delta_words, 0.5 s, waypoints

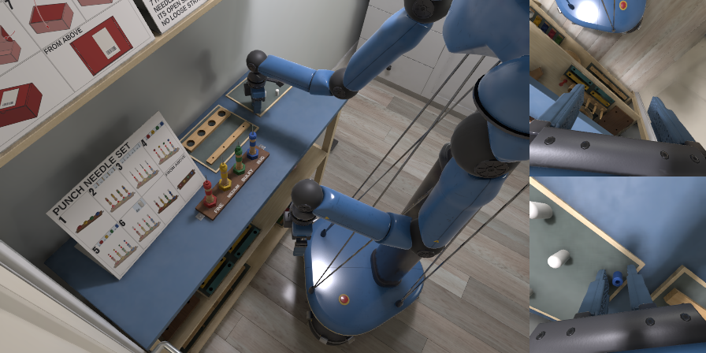R -2 1121 1065, 0 100 0, 18 0 -98, 29. L 121 1009 466, 0 100 0, -1 0 -100, 94. Base. Camera 1143, 2 84 55, 100 -3 0

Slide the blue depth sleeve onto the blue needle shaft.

R right 0 tipaway 0 close 29 L right 0 B500500500
